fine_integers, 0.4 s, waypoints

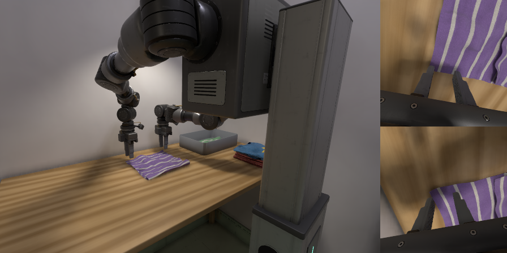R 624 -102 48, -2 0 -100, -100 0 2, 36. L 614 113 48, -2 0 -100, -100 0 2, 36. Base. Camera -255 498 391, 72 -66 -21, -67 -74 2
62433,-10195,4774,22129,-22128,-260,3569,61438,11341,4766,22100,-22104,-197,3576,0,0,0

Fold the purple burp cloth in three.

63974,-10248,1268,22062,-22066,-395,3569,63199,11457,1147,22047,-22036,-442,3576,-1,0,0
